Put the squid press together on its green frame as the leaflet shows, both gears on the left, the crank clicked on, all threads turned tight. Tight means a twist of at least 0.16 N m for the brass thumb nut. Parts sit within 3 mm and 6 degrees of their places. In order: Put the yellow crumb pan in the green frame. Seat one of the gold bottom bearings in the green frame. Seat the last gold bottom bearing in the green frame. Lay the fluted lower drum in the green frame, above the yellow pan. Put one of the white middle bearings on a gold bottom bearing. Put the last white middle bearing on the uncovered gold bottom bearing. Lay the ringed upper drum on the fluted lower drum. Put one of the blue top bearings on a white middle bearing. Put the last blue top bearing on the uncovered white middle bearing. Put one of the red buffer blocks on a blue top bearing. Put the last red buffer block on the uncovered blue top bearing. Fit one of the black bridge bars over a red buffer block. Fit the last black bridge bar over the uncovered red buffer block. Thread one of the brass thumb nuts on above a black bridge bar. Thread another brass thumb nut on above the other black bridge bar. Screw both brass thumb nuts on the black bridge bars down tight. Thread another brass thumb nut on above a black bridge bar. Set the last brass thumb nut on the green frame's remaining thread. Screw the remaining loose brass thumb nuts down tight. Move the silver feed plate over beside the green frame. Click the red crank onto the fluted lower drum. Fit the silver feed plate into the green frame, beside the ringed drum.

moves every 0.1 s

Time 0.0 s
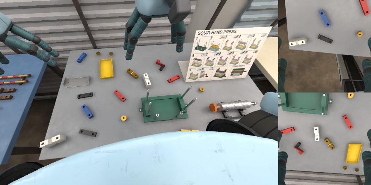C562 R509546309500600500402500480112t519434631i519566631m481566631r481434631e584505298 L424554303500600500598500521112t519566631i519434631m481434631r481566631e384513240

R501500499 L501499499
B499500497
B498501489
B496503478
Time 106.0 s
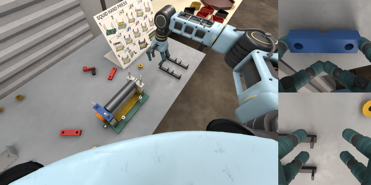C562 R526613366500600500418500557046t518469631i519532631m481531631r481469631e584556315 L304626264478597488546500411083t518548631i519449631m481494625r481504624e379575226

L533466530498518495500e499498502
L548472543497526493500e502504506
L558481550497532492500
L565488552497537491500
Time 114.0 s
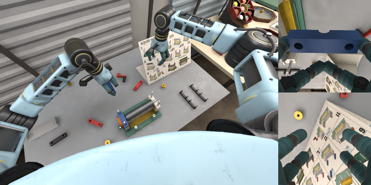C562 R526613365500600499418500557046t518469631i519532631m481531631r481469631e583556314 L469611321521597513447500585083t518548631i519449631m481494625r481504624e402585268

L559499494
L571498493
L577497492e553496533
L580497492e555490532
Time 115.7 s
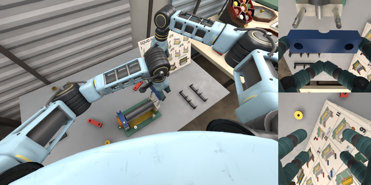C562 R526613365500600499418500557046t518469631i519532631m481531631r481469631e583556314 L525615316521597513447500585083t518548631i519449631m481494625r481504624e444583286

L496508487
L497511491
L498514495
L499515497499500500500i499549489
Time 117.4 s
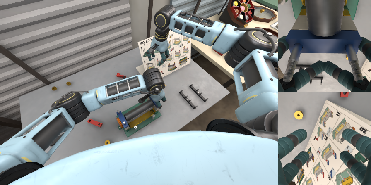C562 R526613365500600499418500557046t518469631i519532631m481531631r481469631e583556314 L525634313521597512447501585083t518548631i519449631m481494625r481504624e441590281

Lt500502500i500498500m500498500r500502500
Lt500504500i500496500m500496500r500504500
Lt500509500i500491500m500482503r500517503
Lt500516500i500486500m500458506r500542507
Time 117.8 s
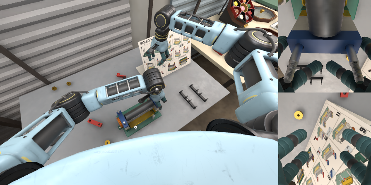C562 R526613365500600500418500557046t518469631i519532631m481531631r481469631e583556314 L525634313521597512447501585097t518556631i519442631m481484627r481514626e441590281

Li500489500m500456506r500545507
Lt500504500i500496500m500466502r500536503
Lt500495500i500503500m500481499r500520499
Lt500492501i500507501r500510499
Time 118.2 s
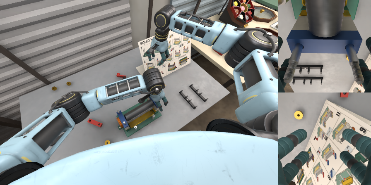C562 R526613365500600499418500557046t518469631i519532631m481531631r481469631e583556314 L525634313521597512447501585112t518564631i519435631m481447632r481553632e441590281

Li500507500
Lt500497500m500498500
R497505496 L498494499
R493514493 L496484497
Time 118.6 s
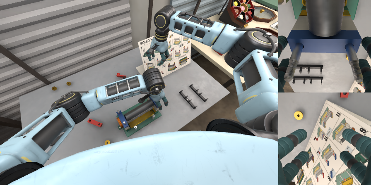C562 R526614365500600499418500557046t518469631i519532631m481531631r481469631e583556314 L524633313521597512447501585099t518558631i519442631m481442631r481558631e441590282

R484527488 L491470494501501501500t500497501i500505501m500506501r500495501
R473538483 L484456488501503501500t500489502i500517502m500518502r500483502
R461546479 L471448484500506502500t500496500i500504500m500504500r500496500
R451550478 L457445481500509503500t500496500i500507501m500506501r500494501
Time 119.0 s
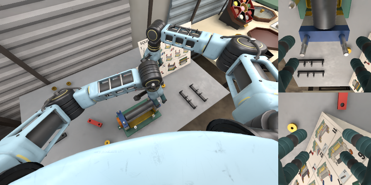C562 R518624361500600499418500557046t518469631i519532631m481531631r481469631e578561315 L520622310521597513450500586082t518551633i519452633m481453633r481548633e437587283

R448553479 L444448482500512505500t500489500i500516500m500515500r500485500e455472509
R451556483 L434454486500514506500t500498500i500503500m500503500r500498500e443460508
R460554486 L427462491500515507500t500491500i500514499m500514499r500486499e436457501
R471547489 L423469495499516507500t500503499i500493498m500493498r500506498e433458491
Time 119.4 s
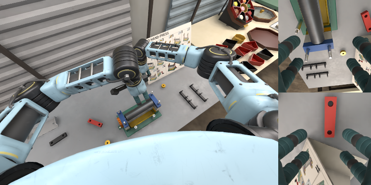C562 R502644355501600499418501557046t518469631i519532631m481531631r481468631e566569316 L498605306517598511464496593067t518544632i519461632m481461632r481540633e421577285

R482533493 L421476498499517507500t500500499i500500499m500499499r500502499e431463480
R491519495 L419484500499518507500t500501499i500494499m500494499r500506499e434470470
L418494501499518507500i500504499m500504499r500496499
R499502498501499500500 L418505500499519506500t500489500i500518498m500518498r500481498
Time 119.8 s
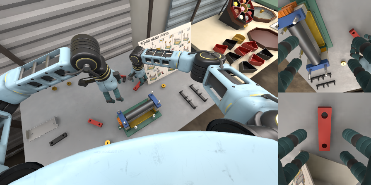C562 R499651354500600499418500557046t518469631i519532631m481531631r481468631e561573315 L472601306512599508483494598069t518545631i519459631m481459631r481542631e399567277

R500500499 L421518497498519506500t500495500i500503500m500503500r500496500
L425530493498519506500t500499500i500501500m500501500r500499500
L432542488498518507500t500498499i500496500m500496500r500503500
L442552482499518507500t500497500m500499500
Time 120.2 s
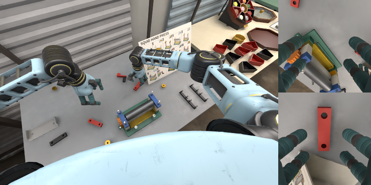C562 R499651354500600500417500556046t518469631i519532631m481531631r481468631e561573315 L449611304508600504505496600059t518539631i519464631m481463631r481537631e384566260

L452560477499517506500t500495500i500502500m500503500r500497500
L462565472499516505500t500498500i500504500m500504500r500496500
L470568468499515505500t500491499i500516498m500516498r500485498
L478569465498514504500t500497500i500504500m500504500r500495500
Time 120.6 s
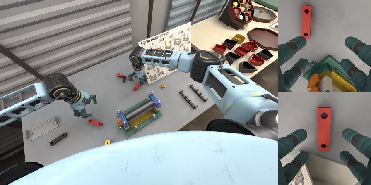C562 R499651354500600500417500556046t518469631i519532631m481531631r481468631e561573315 L437630297504600502521497598051t518535631i519468631m481468631r481532631e379567245

L485564465499512504500t500486498i500519496m500519496r500481496
L491555468499510503500t500500501i500496501m500496501r500504501
L495539476500507502500
L498522485t500505501
